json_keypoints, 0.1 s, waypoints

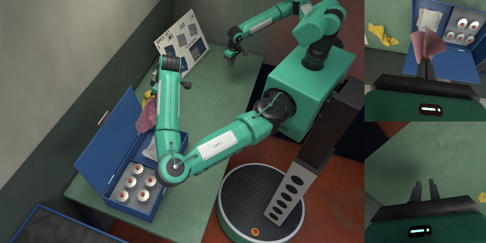R 528 -235 998, -1 0 -100, 1 100 0, 20. L 482 405 1254, 28 10 -95, -34 94 0, 2. Base. Camera -140 946 2135, 42 -46 -78, -75 -66 -1
{"right": {"points": [528.9, -235.6, 1117.7, 528.1, -255.5, 997.7, 528.3, -215.4, 997.8]}, "left": {"points": [447.9, 392.6, 1368.6, 477.8, 415.4, 1254.1, 485.4, 394.6, 1254.1]}, "base": [0.0, 0.0, 0.000]}

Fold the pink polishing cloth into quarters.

{"right": {"points": [529.6, -235.4, 1117.5, 528.7, -255.7, 997.6, 528.3, -215.6, 997.5]}, "left": {"points": [453.7, 364.3, 1372.8, 482.8, 386.1, 1258.0, 489.6, 367.3, 1257.9]}}
